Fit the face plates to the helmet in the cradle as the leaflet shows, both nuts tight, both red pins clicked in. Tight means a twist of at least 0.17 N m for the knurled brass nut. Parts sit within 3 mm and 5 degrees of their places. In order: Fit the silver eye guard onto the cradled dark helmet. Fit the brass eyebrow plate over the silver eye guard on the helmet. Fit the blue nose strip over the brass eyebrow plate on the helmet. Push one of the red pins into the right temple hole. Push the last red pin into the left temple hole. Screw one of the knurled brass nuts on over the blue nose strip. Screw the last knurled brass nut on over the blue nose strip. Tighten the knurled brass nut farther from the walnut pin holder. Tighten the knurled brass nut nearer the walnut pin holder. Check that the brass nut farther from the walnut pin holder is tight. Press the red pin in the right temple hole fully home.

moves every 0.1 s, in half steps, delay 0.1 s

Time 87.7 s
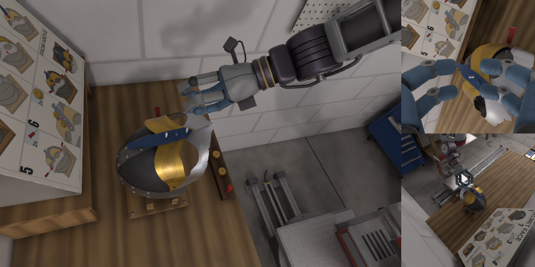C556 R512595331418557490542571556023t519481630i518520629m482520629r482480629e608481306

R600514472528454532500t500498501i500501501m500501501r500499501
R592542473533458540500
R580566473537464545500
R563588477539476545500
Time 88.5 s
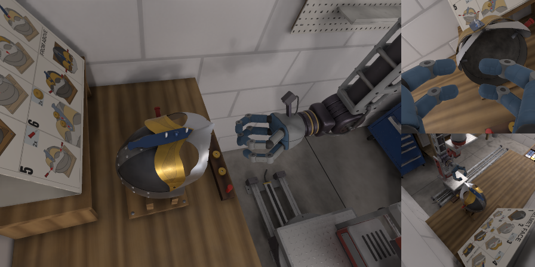C556 R541618320405520476485539591026t519479631i518521630m482521630r482479630e599514338

R531596480529508524500
R529592479526510519500
R526584481522510515500
R524578481521510513500
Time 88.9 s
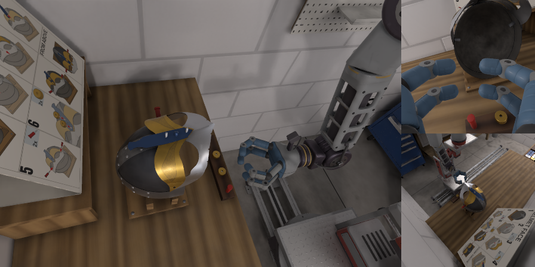C556 R548637316402509484486518597026t519479631i518521630m482521630r482479630e592543345

R522574483521510513500
R520568484519510512500
R518560486515510510500
R513536492509506505500
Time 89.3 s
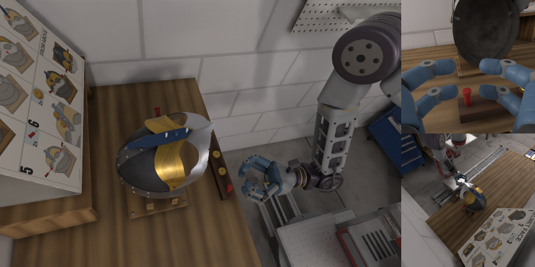C556 R552652313400502492492503600026t519479631i518521630m482521630r482479630e589566346

R504514497
R500500500
hold
R496500500
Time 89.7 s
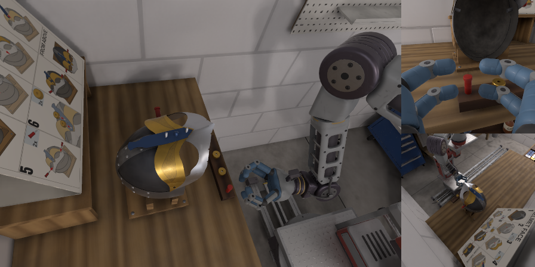C556 R553655312400500494494500600026t519479631i518521630m482521630r482479630e589568345

R480502498
R462506495
R456512495
R462514497
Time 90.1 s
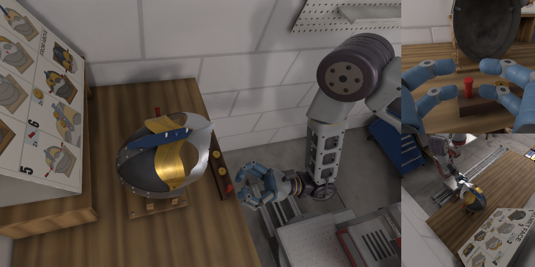C556 R548656312400500494494500600026t519479631i518521630m482521630r482479630e584568340

R474518499
R486518498
R496520500
R500518500
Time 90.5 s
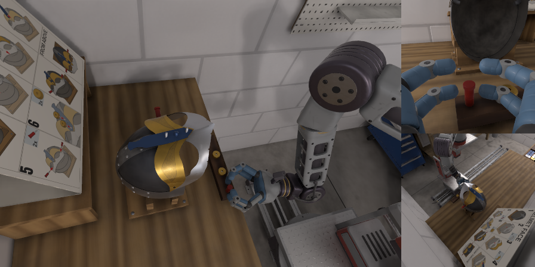C556 R543660311400500494494500600026t519479631i518521630m482521630r482479630e581571337

R500512500
hold
hold
hold
Rt500504500i500497500m500497500r500503500
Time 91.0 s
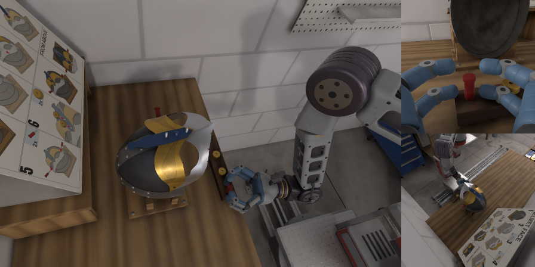C556 R543662311400500494494500600026t519479631i518521630m482521630r482479630e581572337

R502502502t500505500i500495500m500495500r500505500
Rt500505500
Ri500495500m500495500r500505500
Rt500502500i500495500m500495500r500505500
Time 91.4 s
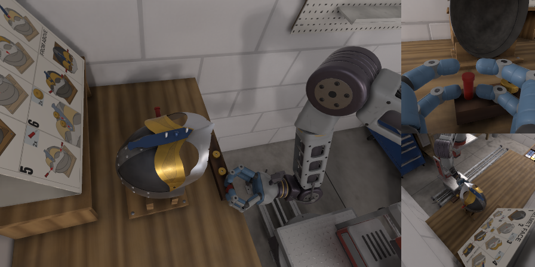C556 R544662311400500494494500600016t519484631i518516630m482516630r482484630e582572337

Rt500503500i500495500m500495500r500505500
Rt500503500i500495500m500495500r500505500
Rt500504500i500495500m500501500r500499500
Rt500504500i500495500m500501500r500499500
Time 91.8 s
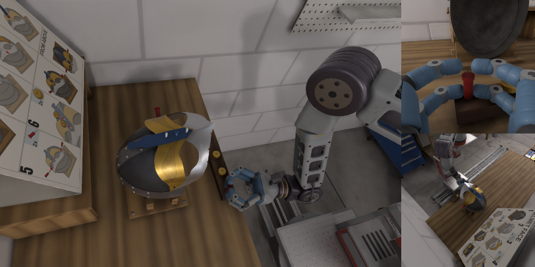C556 R544662311400500494494500600006t519488631i518510631m482513631r482487631e582572337

Rt500504500i500495500
Rt500504500i500495500
R500496500t500504500i500497500
R500486500t500504500
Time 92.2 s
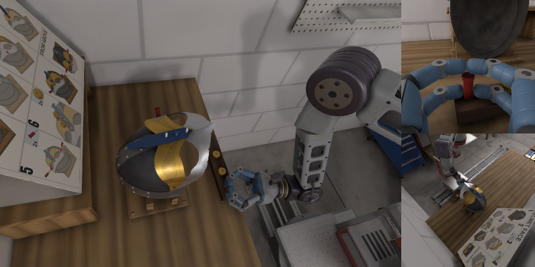C556 R544662311400500494494500600000t519492631i518506631m482514631r482486631e582572337

R500476500t500500499i500498499m500497499r500503499
R500472500t499500498i500496497m500496498r500504498
R500468500t499502498i500495497m500495498r500505498
R500460498
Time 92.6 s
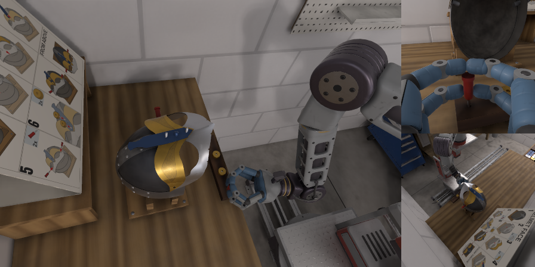C556 R544656311400501494494500600000t518492631i518505630m482513631r482487631e581567337

R501454492506494497500t500502499
R507454477519478490500
R512458465530466483500
R511464457537458480500
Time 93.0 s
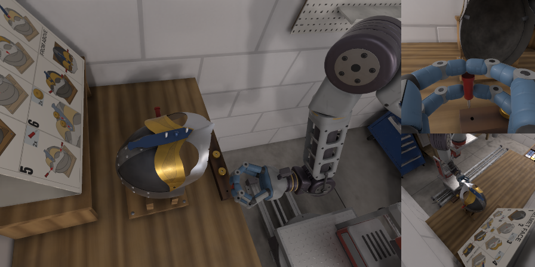C556 R545647307402508482481489598000t518492631i518505630m482513631r482488631e584552340

R506468452539456479500
R498468453541454479500
R487468454541454477500
R477468457541454477500i500497498
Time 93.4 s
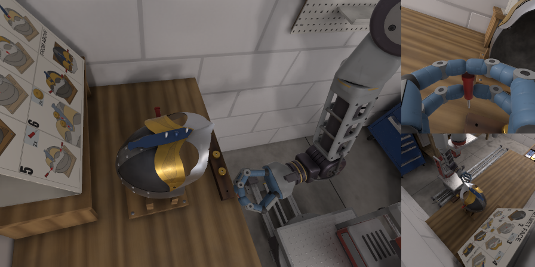C556 R545641297415531458449469580000t518492631i518505630m482513631r482488631e587528334

R469468458541454479500
R461468459541454479500
R452468460539454477500
R443468459539456477500
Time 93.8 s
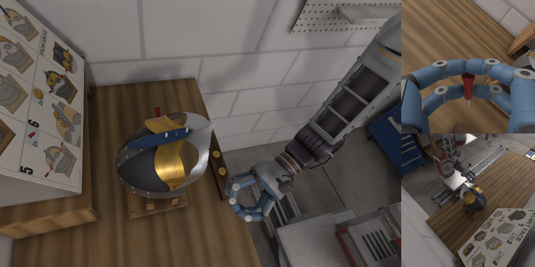C556 R538636288438556446422460548000t518492631i518505630m482513631r482488631e587506316

R434470462541456479500t500501498
R426470463541456479500
R421470466539458479500t500501499
R419472468537460480500i500498499
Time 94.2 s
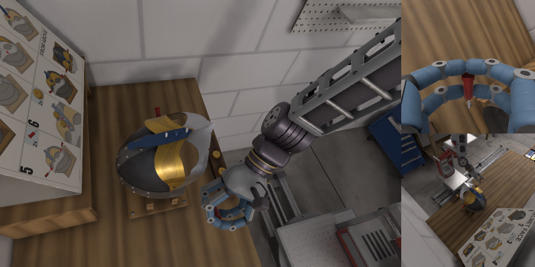C556 R524630280465579450407465510000t518492630i518504630m482513631r482488631e586495297

R424478477532464484500
R434486492526472487500
R450496510519480490500
R468506528511490493500
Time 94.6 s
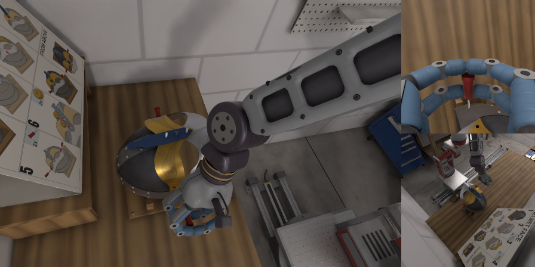C556 R511627279482590461405474484000t518491630i518504630m482513631r482488631e581498288

R484510532
R495508522
hold
hold
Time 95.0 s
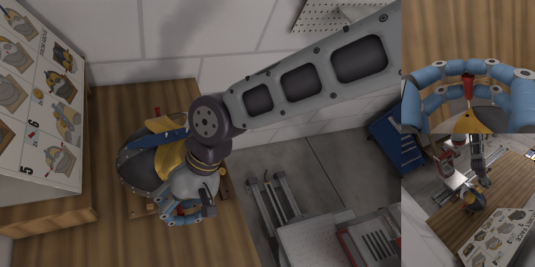C556 R509629283484591462405476482000t518491630i518504630m482513631r482488631e579500290

hold
R500502504
R501504510
R500504514498498500500
R501504512
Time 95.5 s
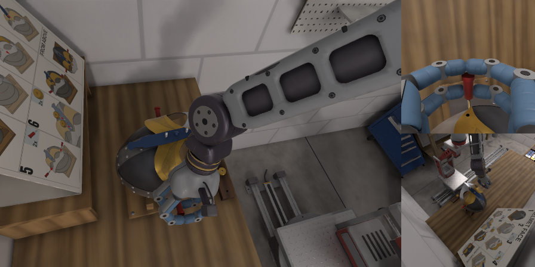C556 R509629284484591462405476482000t518491630i518504630m482513631r482488631e579501291

R499504512
R499504508
R497502508
R497502508
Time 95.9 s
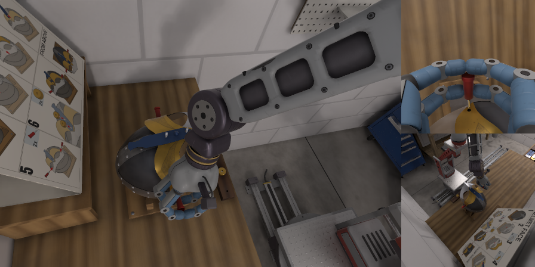C556 R509630286484591461405476482000t518491630i518504630m482513631r482488631e579502293

R497502510
R497502508
hold
hold
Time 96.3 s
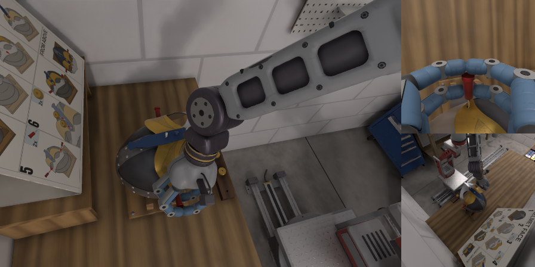C556 R508630288484591461405476482000t518491630i518504630m482513631r482488631e578503293

hold
R499502506
R499504510
R497504512
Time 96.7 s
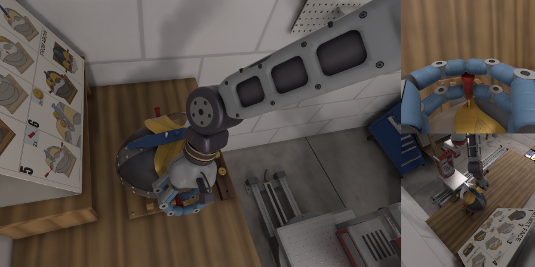C556 R508631289484591461405476482000t518491630i518504630m482513631r482488631e578503294

R496504514
R496506514t500503498i500496497m500494497r500506497
R496506516i500495497
R496504516
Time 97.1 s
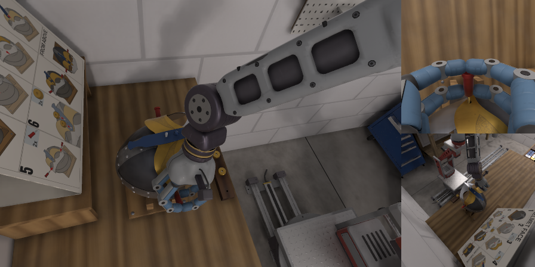C556 R507632291484591461405476481000t518492630i518504630m482513631r482488630e578504295

R496504516t500503499
R494504515t500504499i500495498
R494506519
R493506521
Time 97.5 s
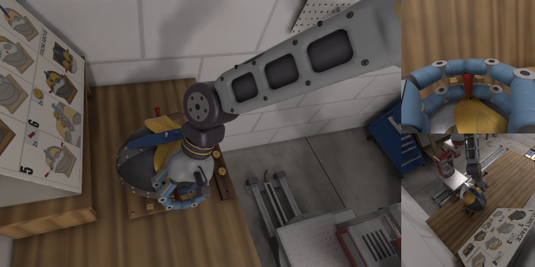C556 R507632292485591461405476482000t518492630i518504630m482513631r482488630e577505296

R493506525
R493508527
R492508529
hold
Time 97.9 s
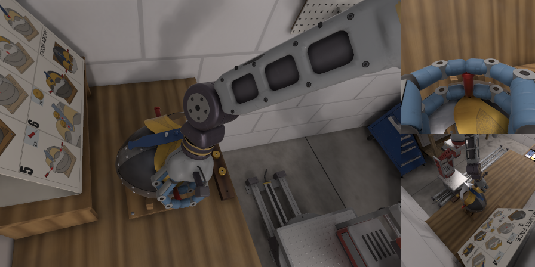C556 R507633293484592463404477484000t518492630i518504630m482513631r482488630e577505295

hold
R496504518
R497500512
R499498506
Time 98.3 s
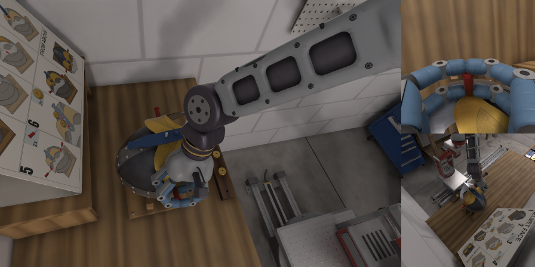C556 R507633293484592465404477484000t518492630i518504630m482513631r482489630e578505295

R502498502
R502496498
R503494494
R503494494
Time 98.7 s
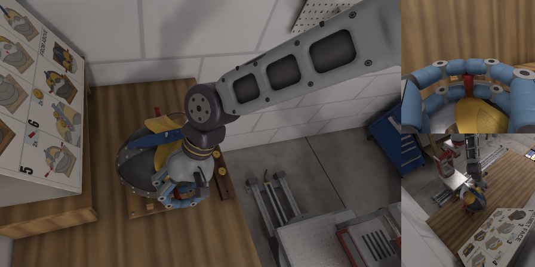C556 R507632292484591463404476483000t518492630i518504630m482513631r482489630e578504295

hold
hold
hold
R500498496m500494497
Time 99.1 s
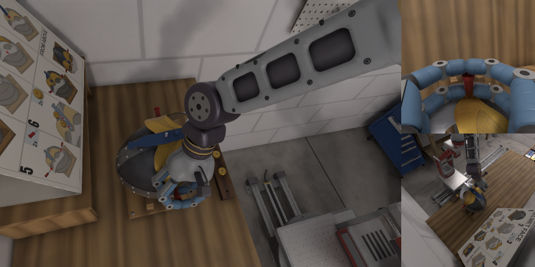C556 R507632292484591461405476482000t518492630i518504630m482513631r482489630e578505296

Rt500499499i500501499m500498498r500501499
Rt500491501i500511500m500505499r500494500
Rt500486501i500518500m500509499r500489500
Rt500487501i500516501m500510500r500489500
Rt500493500m500506500r500493500
